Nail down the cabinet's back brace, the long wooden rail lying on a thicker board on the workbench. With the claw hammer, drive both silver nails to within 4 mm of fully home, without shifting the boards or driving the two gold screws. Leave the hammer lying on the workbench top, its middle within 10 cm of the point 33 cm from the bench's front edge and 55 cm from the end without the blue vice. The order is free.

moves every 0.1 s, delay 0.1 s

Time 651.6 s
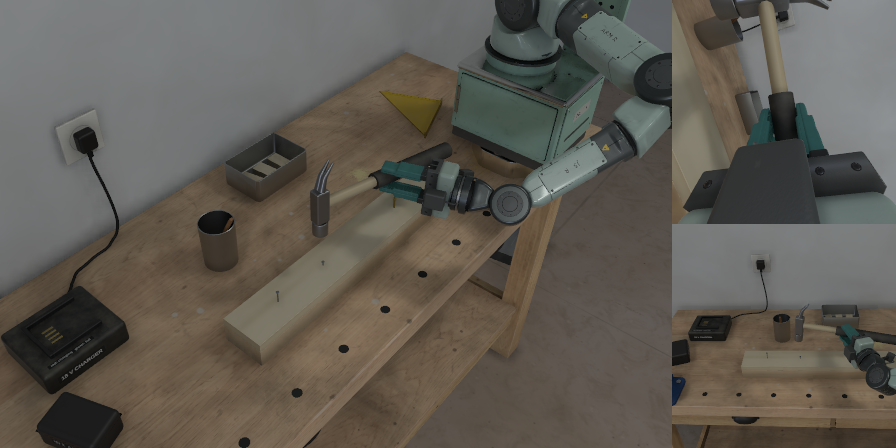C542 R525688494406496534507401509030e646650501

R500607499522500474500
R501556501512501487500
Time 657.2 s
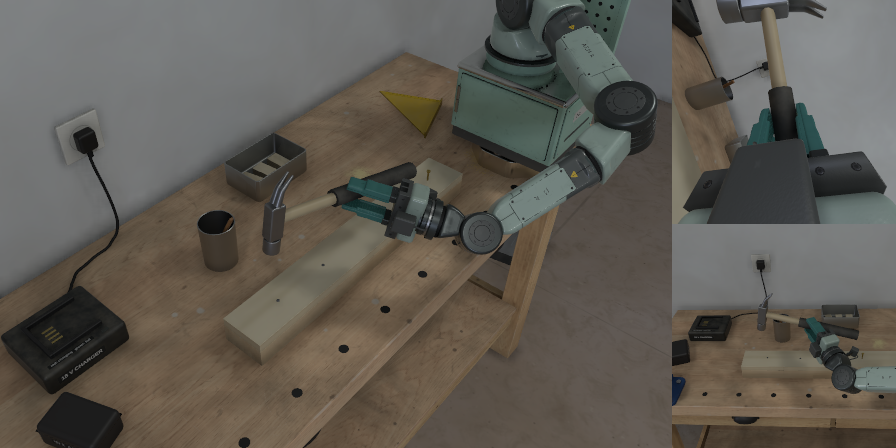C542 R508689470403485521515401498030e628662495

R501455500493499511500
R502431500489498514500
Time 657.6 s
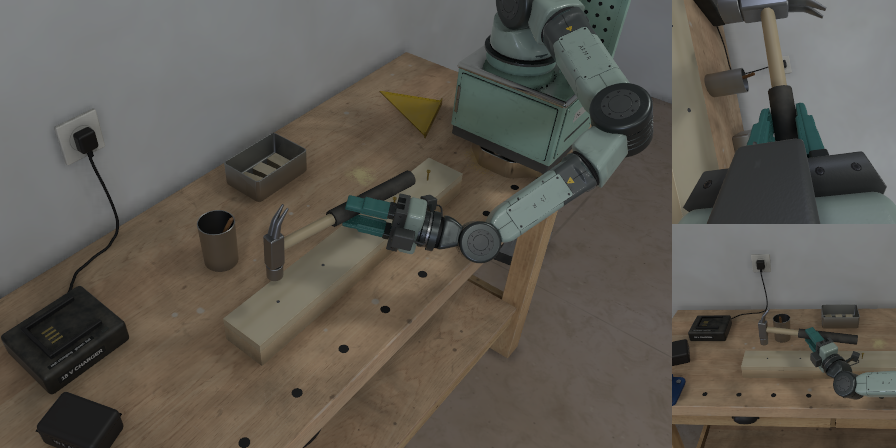C542 R509691470403486519513401495030e629662495

hold
hold
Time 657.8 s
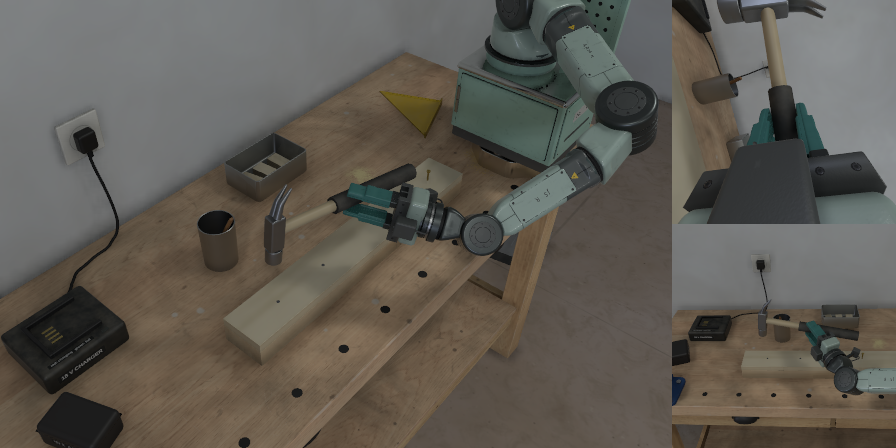C542 R509686470403483519517401498030e630661495

hold
R499500506497500499500
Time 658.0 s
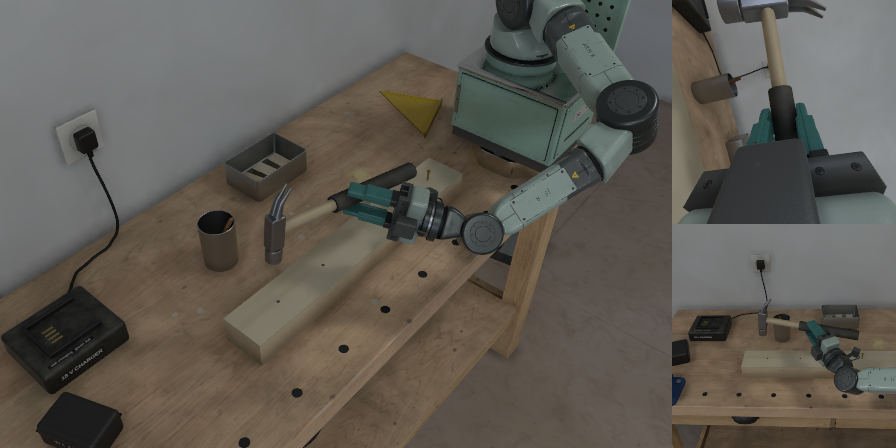C542 R509686471403483519517401497030e630661495

R499502512495499496500
R499504519492498492500
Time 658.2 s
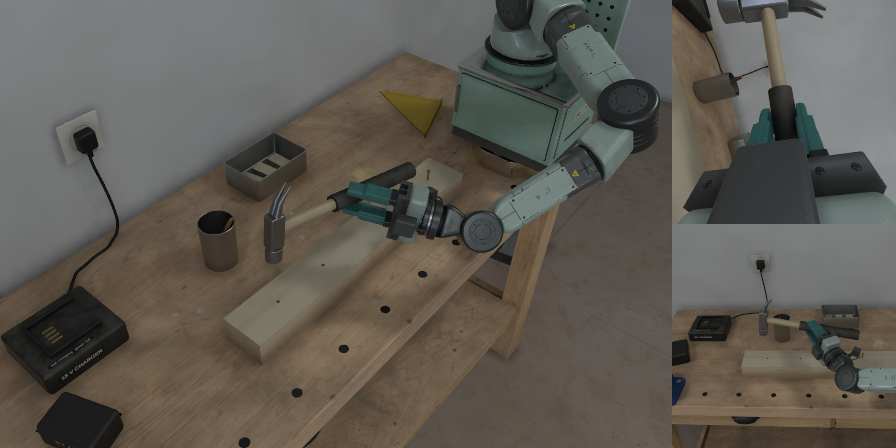C542 R509687472403486519515401500030e630660495

R499506524490497489500
R499506527489497487500
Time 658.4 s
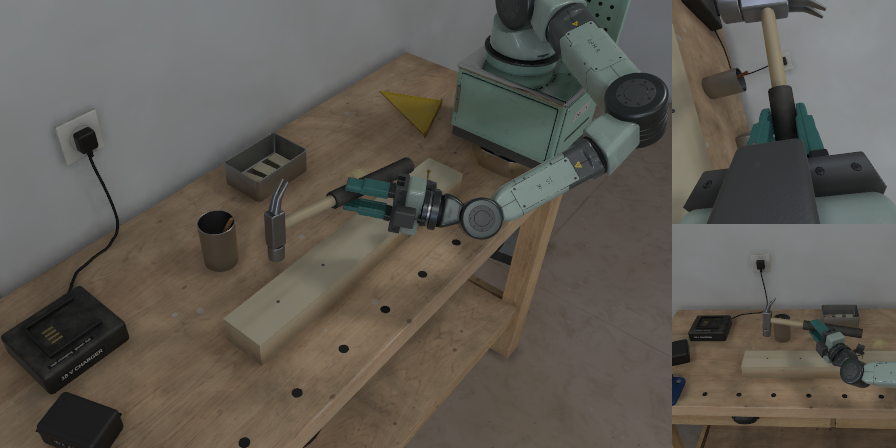C542 R508688476402494517507400506030e633657496

R499506528488497487500
R499506528488497488500
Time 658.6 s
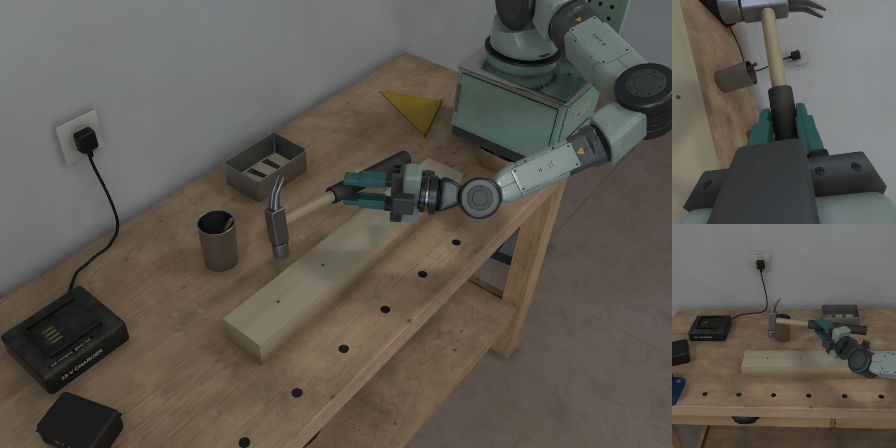C542 R508690482401507514495401514030e636653496

R500506527488497488500
R500506527488498487500
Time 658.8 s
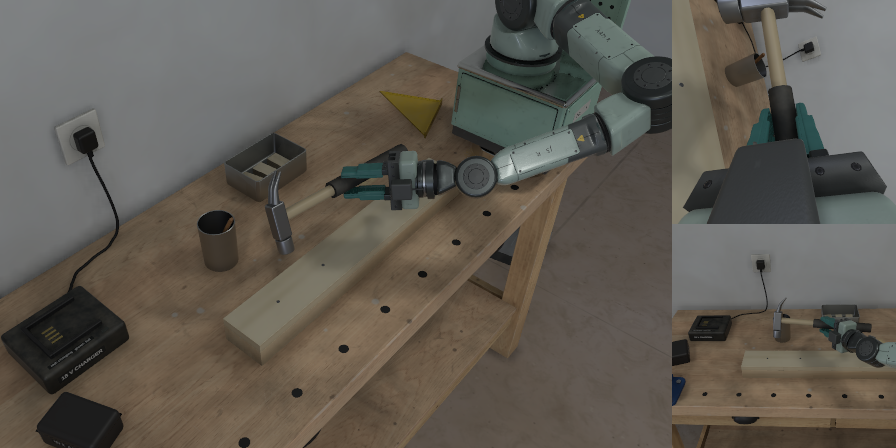C542 R508692488402518511485404522030e639651497

R500506526489498488500
R500506527489498488500
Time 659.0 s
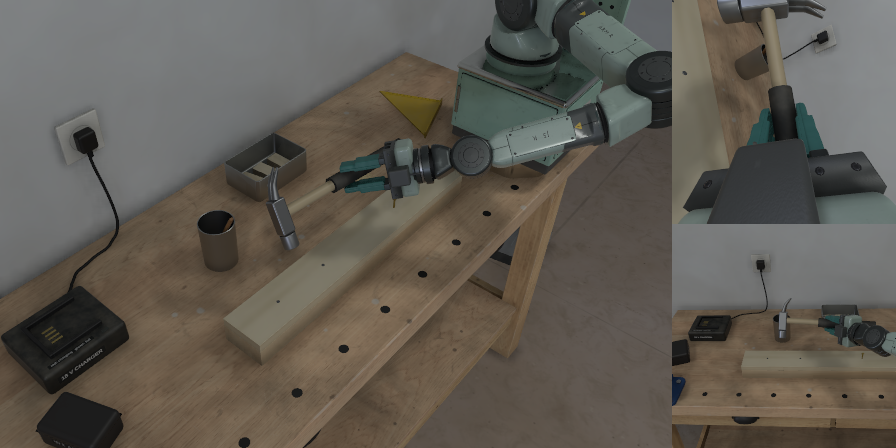C542 R508693493404526508477407528030e640648497

R501506527488498488500
R500506527488498487500
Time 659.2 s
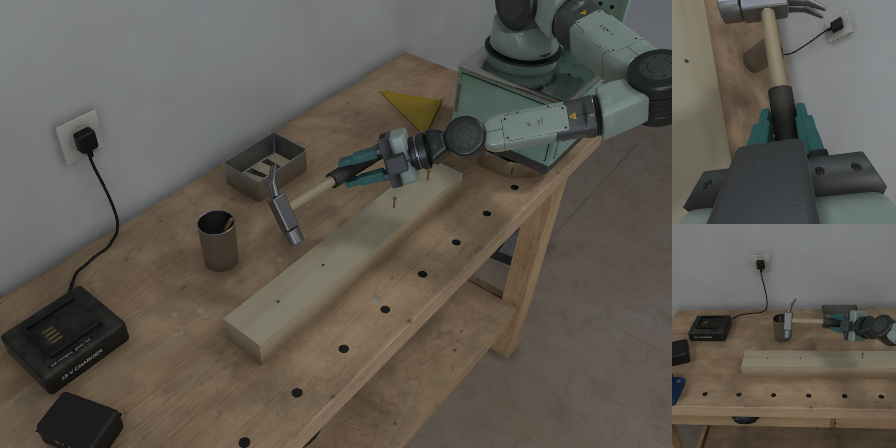C542 R508695500408539502464414536030e640647497

R500506526489497487500
R501506527489497488500
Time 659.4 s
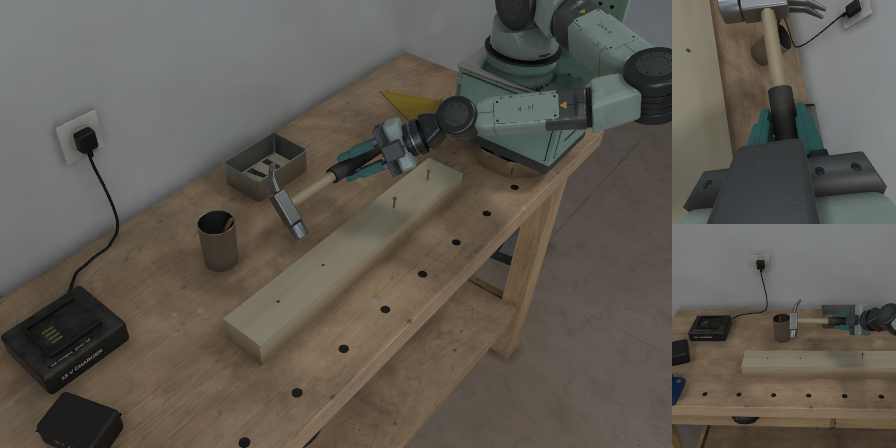C542 R508697506413549496455422542030e637646496

R501508528488498488500
R501511530488498487500
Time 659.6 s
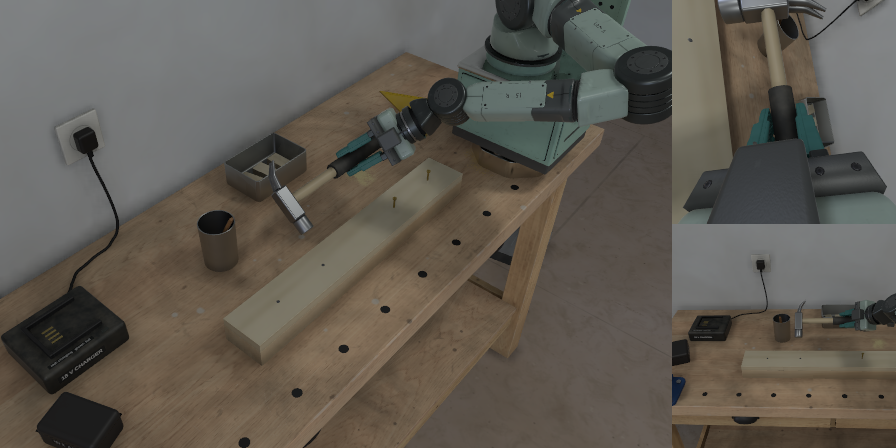C542 R508698511418556489446430547030e633644495

R500513532489497487500
R501516535489497487500
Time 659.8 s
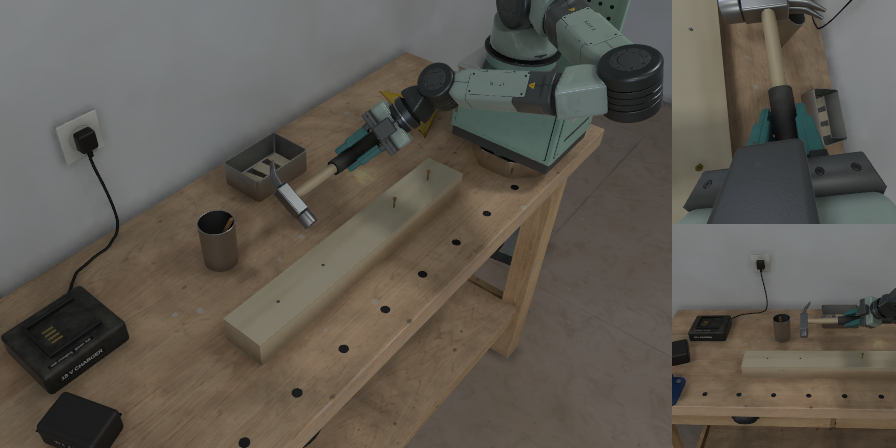C542 R508701518425564483438440551030e625643493

R501519536488498487500
R501522538488498487500e423509502
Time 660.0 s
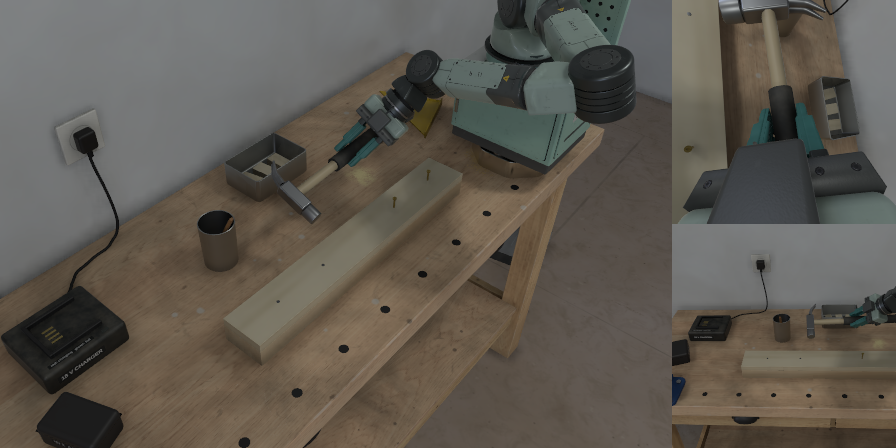C542 R508705525432569475431451553030e613642491

R501524537489497488500e422516509
R502528535490498489500e427521515
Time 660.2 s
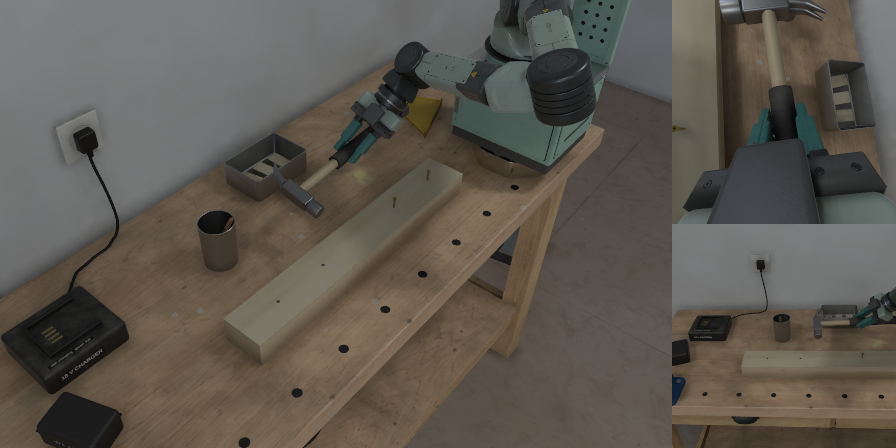C542 R508710533440573468425463555030e596643491

R504532531491498489500e436525520
R506536525493498491500e449529521
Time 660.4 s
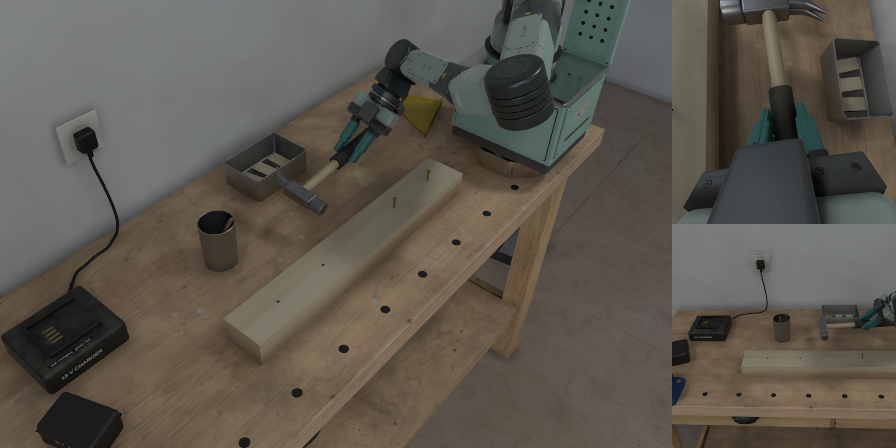C542 R509716541447575461422474556030e581648494

R507536520494499493500e461529520
R507531513495500495500e476525515
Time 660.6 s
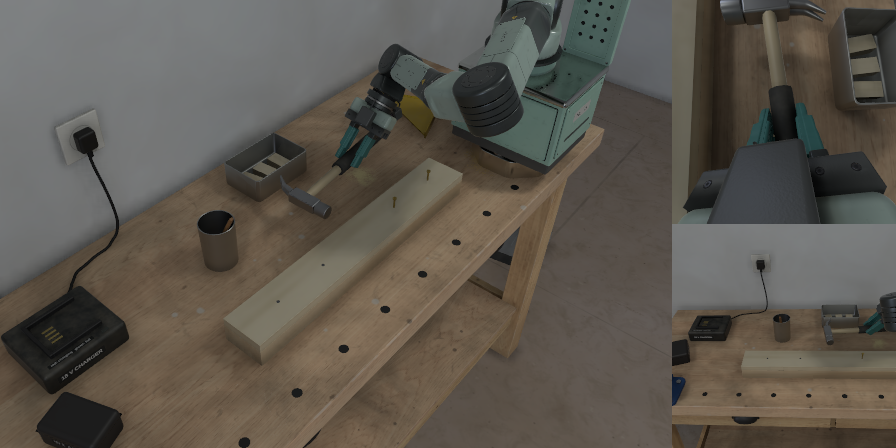C542 R510723545452577458419480556030e569654498

R506525507
R503517502
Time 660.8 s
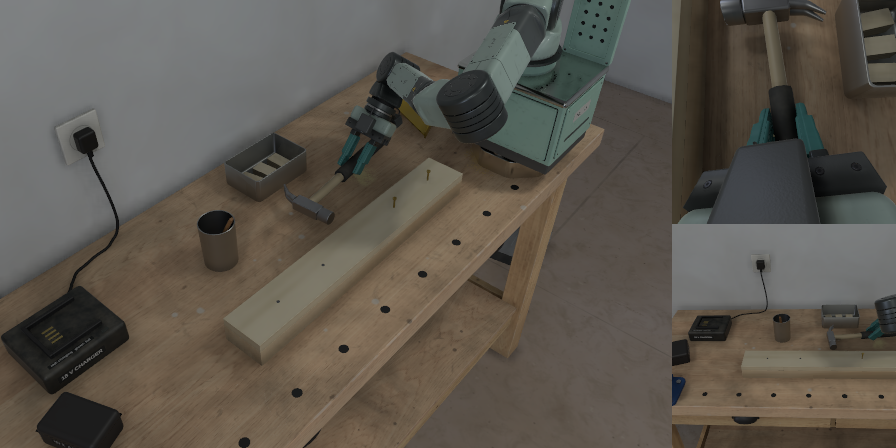C542 R511731548455577454418486556030e564660501

R501511501
R500505500499499500500
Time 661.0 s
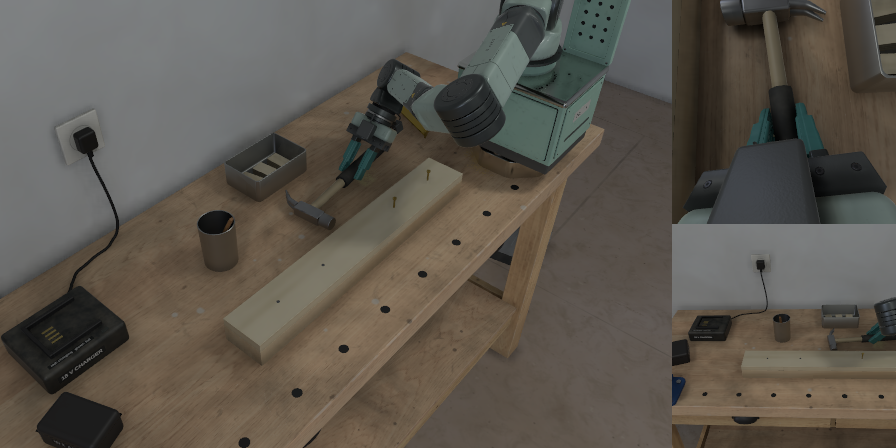C542 R512735548455577455419486556030e563662502

R500502500
R501501501
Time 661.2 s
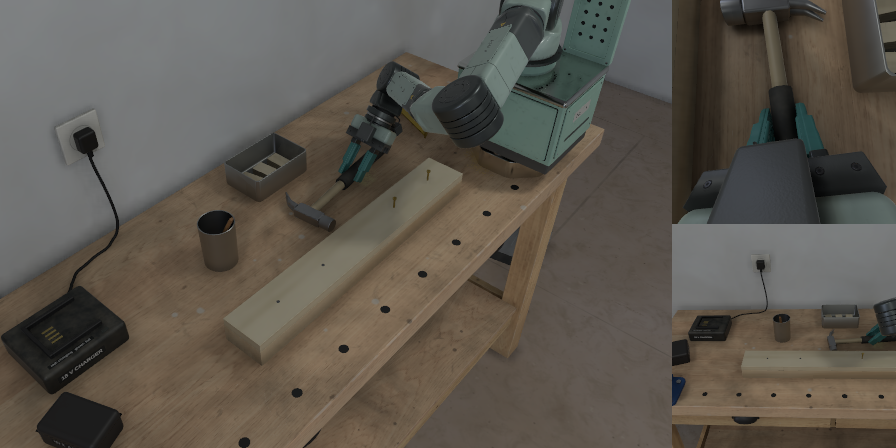C542 R512736548456577454418487556030e562663503

hold
hold
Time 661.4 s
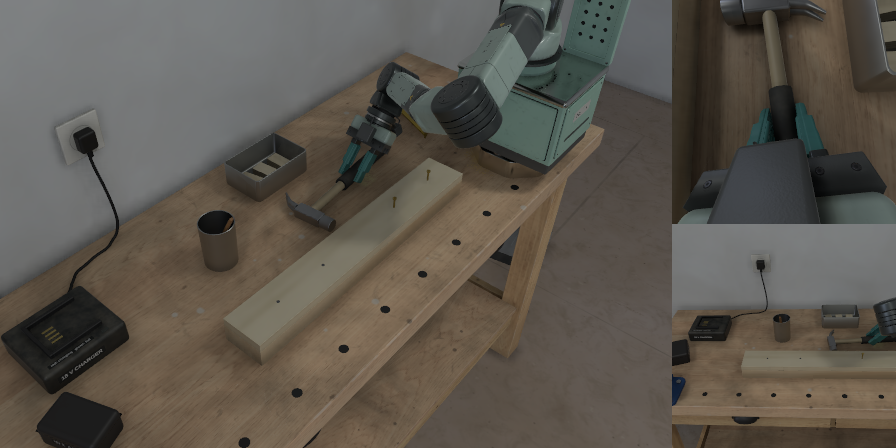C542 R512736548456576453418487556030e562663503

hold
R500501500501499498523
R500500500
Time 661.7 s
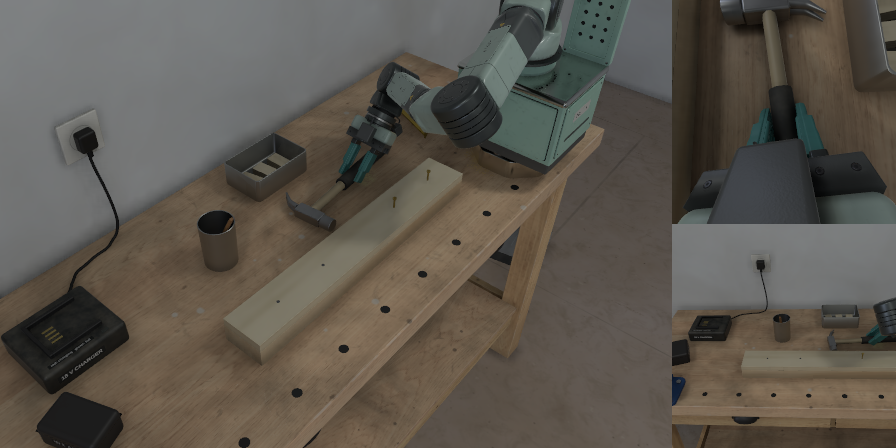C542 R512736548456577453418487556030e562664503

hold
R500500500501500500500
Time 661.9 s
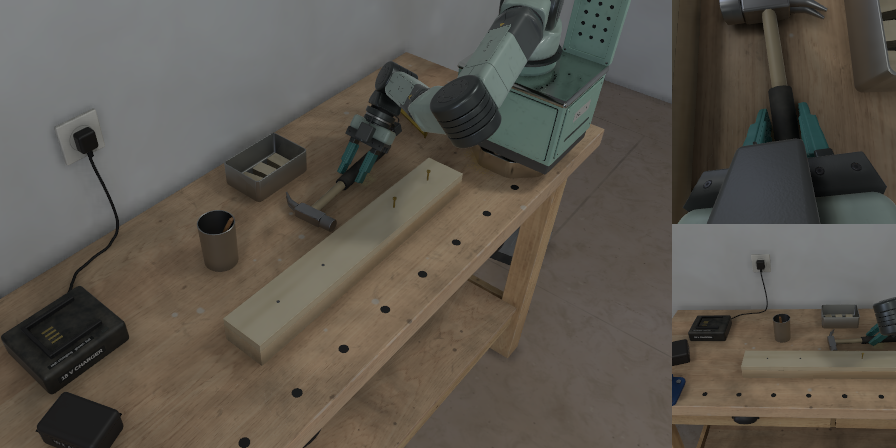C542 R512736548457577453418488555044e561663503

hold
hold
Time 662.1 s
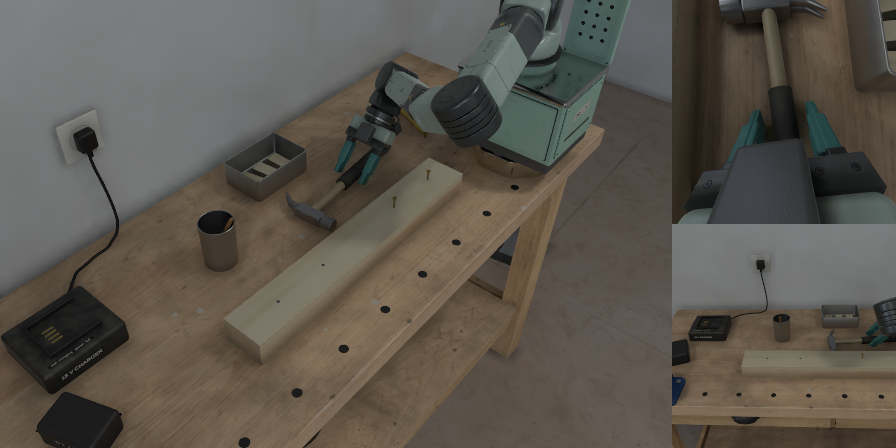C542 R512736548457577454418487555053e562663503

R499495500
R498485499e501492498
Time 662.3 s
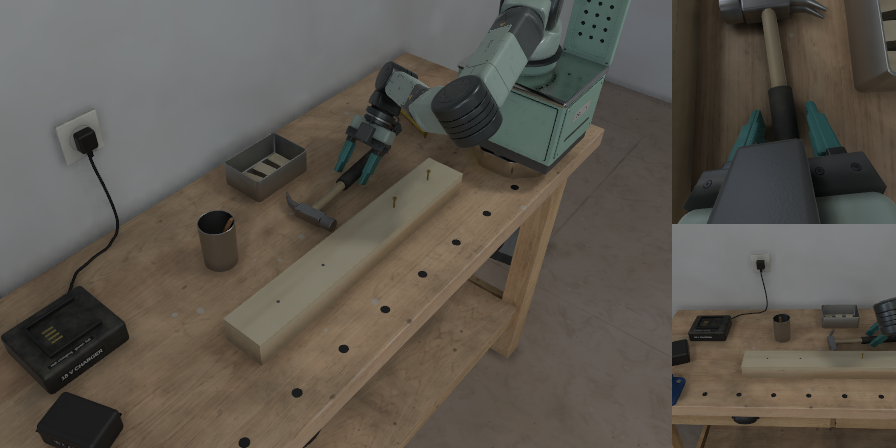C542 R512736548457578454418487555053e562663503

R496472499e501485496
R494459499e500475496
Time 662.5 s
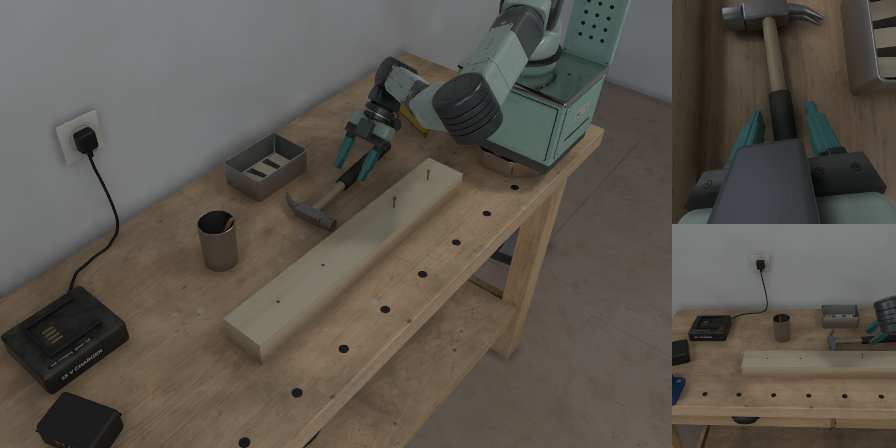C542 R511732548457578454418487555053e562662502

R493452499
R493452499e494453500
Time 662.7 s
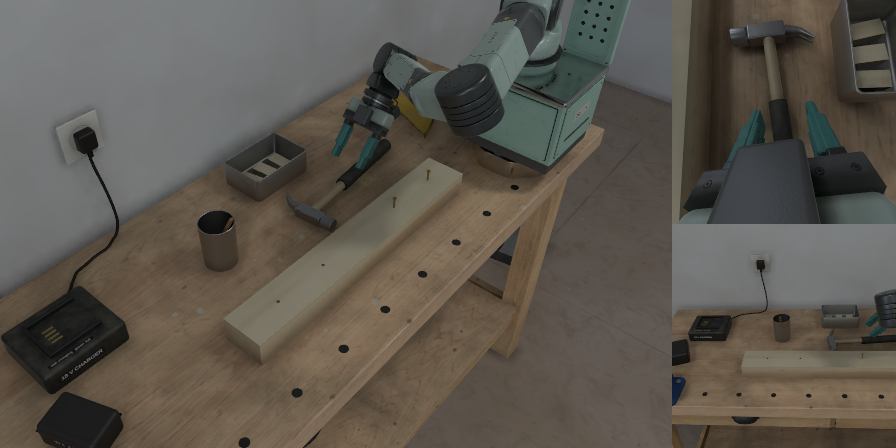C542 R510722548457578454418487555053e562657502

R494460500e495457501
R495472500
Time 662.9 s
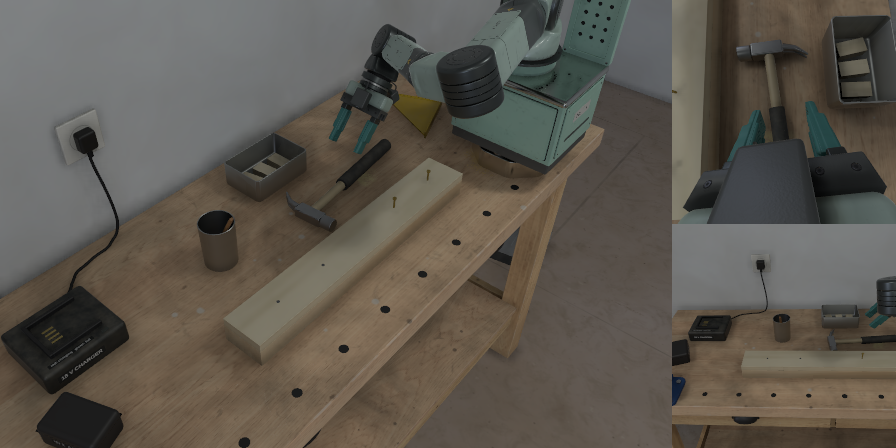C542 R508712548457577454418487556053e561647501

R497486500
hold
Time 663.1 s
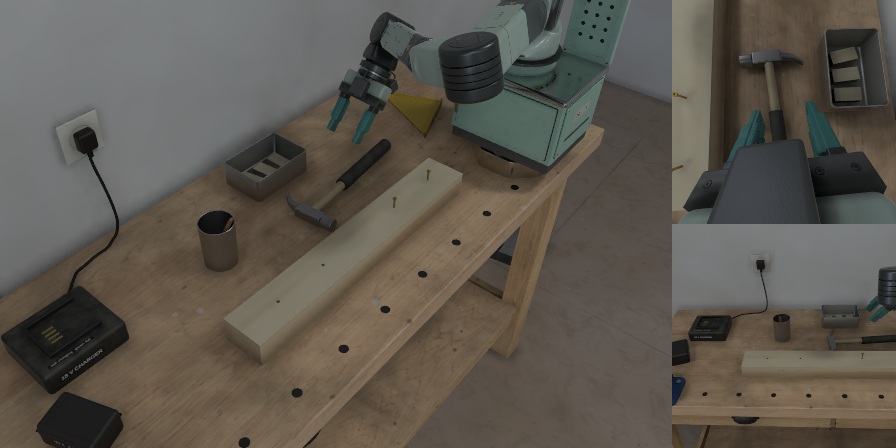C542 R508707548457578454418487555053e561641501

R500499500
hold
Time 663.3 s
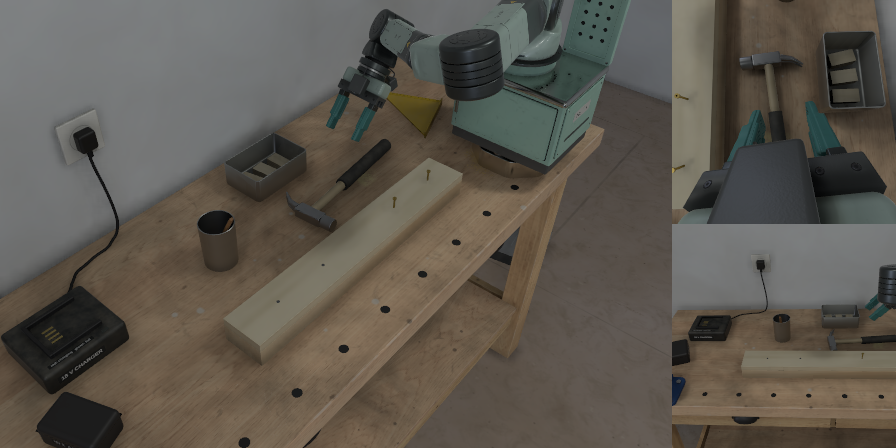C542 R507707548457578454418487555053e561639502

hold
hold
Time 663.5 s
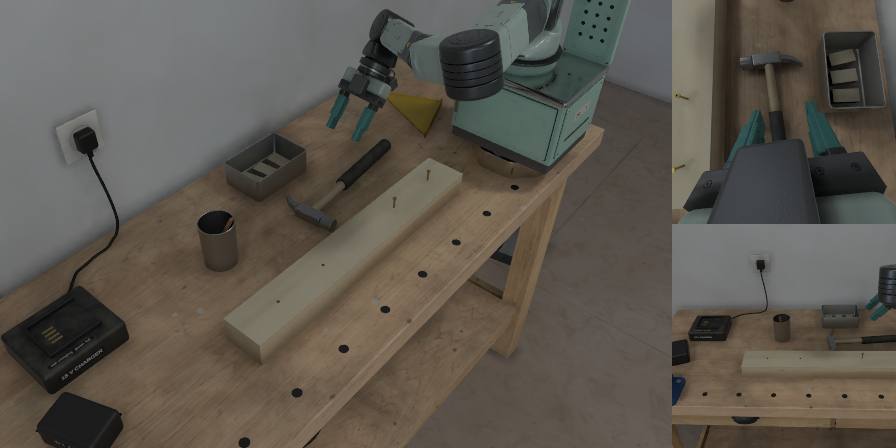C542 R507707548457578454418487555053e561639502

hold
hold
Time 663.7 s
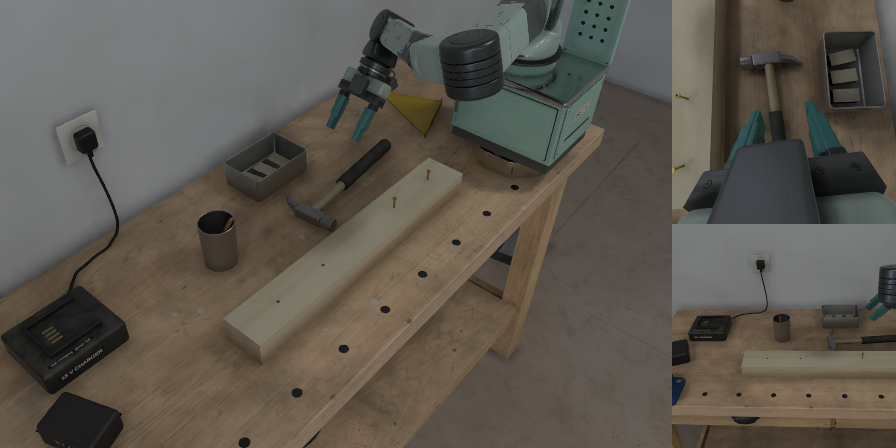C542 R507707548457578454418487555053e561639502

hold
hold
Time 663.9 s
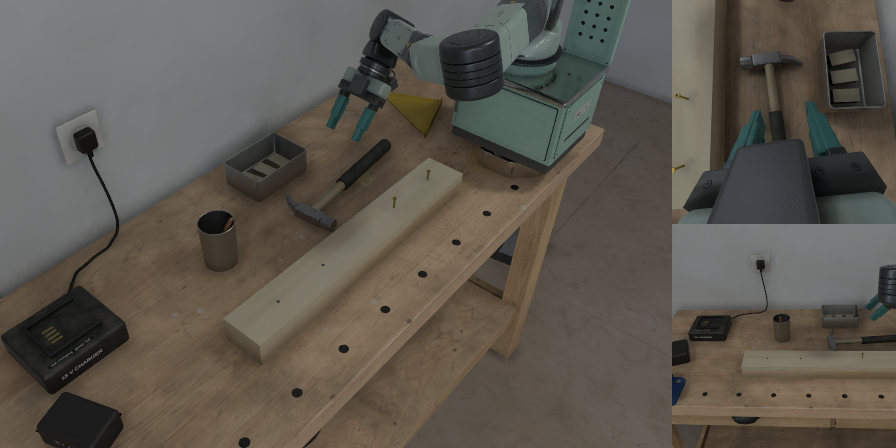C542 R507707548457578454418487555053e561640502

done
